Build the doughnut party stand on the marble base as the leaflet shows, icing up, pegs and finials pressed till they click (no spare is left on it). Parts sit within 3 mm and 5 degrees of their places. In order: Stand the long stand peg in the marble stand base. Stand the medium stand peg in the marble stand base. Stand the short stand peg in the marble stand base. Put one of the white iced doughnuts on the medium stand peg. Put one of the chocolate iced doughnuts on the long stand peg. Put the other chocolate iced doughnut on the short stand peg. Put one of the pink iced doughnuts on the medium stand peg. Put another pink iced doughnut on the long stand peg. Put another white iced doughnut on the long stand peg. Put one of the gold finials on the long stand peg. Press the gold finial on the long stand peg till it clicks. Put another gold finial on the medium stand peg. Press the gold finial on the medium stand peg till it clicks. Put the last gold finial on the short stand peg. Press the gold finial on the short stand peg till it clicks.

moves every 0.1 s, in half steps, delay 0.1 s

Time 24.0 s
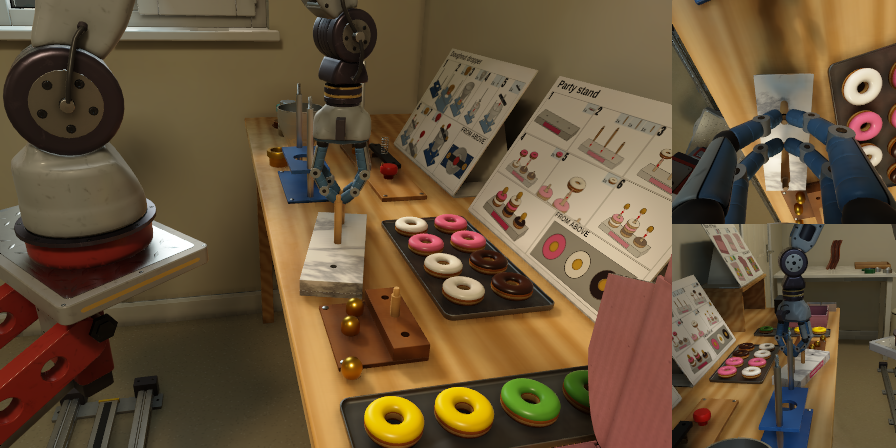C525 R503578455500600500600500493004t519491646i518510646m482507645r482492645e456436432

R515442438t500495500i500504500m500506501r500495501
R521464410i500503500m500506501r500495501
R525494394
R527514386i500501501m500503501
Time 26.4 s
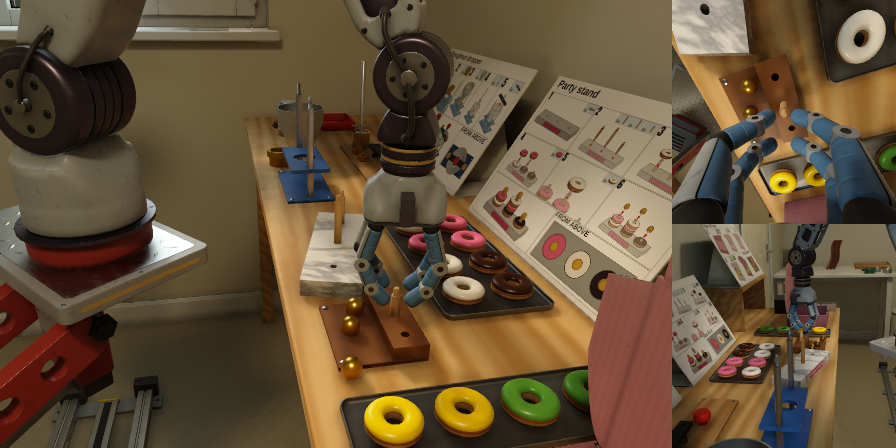C525 R519583384500600500600500493016t519484647i518516647m482515646r482484647e469441398

R500514500r500505500
R500508500t500504500m500495500r500505500
Rt500507497i500490496m500491496r500510496
Rt500512494i500483491m500485492r500516492
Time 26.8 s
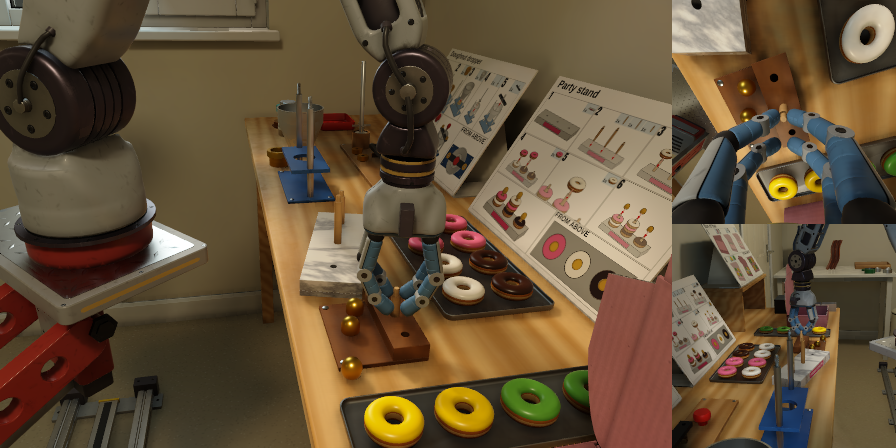C525 R519586384500600500600500493006t519489647i518511647m482510646r482489647e471442397

Rt500509496i500487494m500491495r500510495
Rt500510496i500486494m500492497r500508496
Ri500485494m500491497r500509496
R500498500t500511495i500484493m500489496r500511496
R500492500t500512495i500483492m500489495r500511495
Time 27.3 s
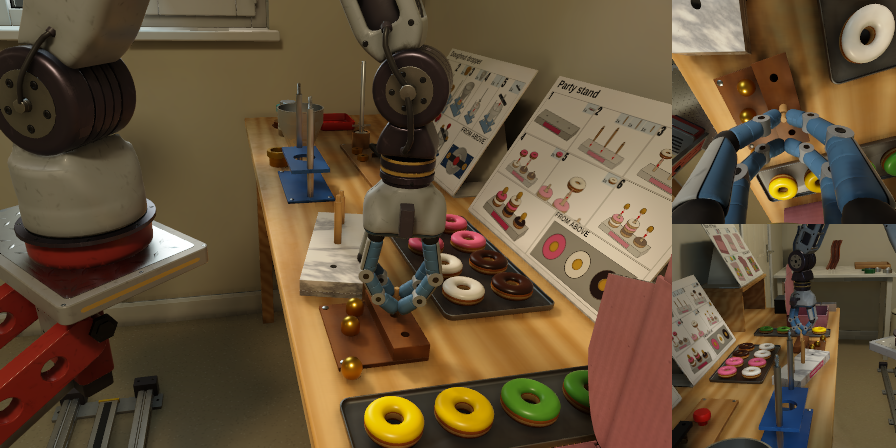C525 R519586384500600500600500493003t519491646i518510646m482506644r482494644e471443397

R500486500t500510496i500485494m500491496r500510496
R500474500t500509496i500488495m500493497r500507497
R500466502t500507497i500490496m500495498r500505498
R494462508t500505498i500492497m500498499r500503499
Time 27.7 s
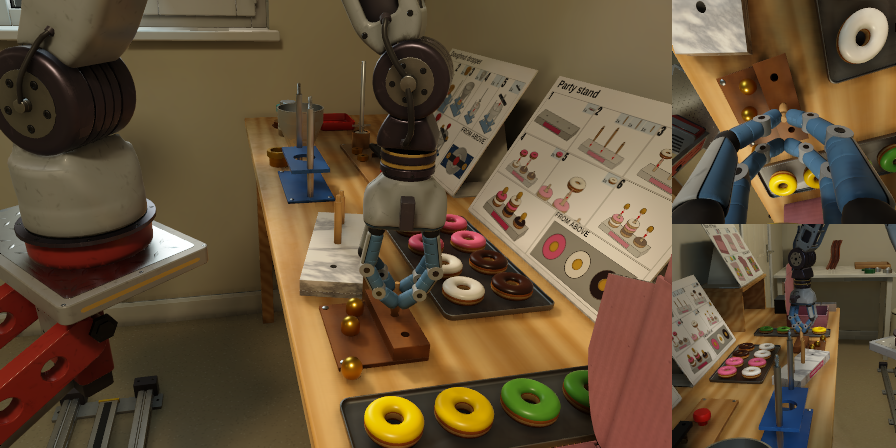C525 R519583384500600500600500493003t519491647i518510647m482506644r482494645e469441398

R486464522t500504498i500494497m500499499r500501499
R469474544t500503499i500495498m500501500r500500499
R457486565i500496498r500499500
R447496579t500505498i500493497m500498499r500502499
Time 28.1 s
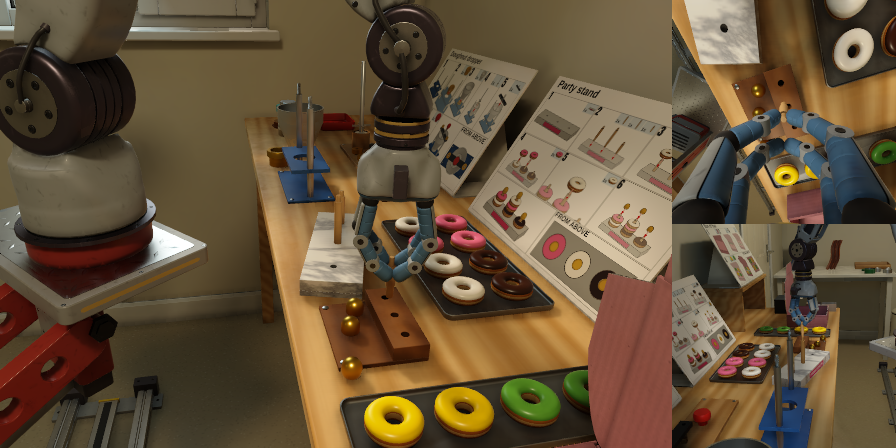C525 R517576389500600500600500493004t519490647i518510647m482507645r482493645e462437401

R447500583t500507497i500491496m500495498r500505498
R447502579
R451504571i500490496
R461508558m500495498r500505498
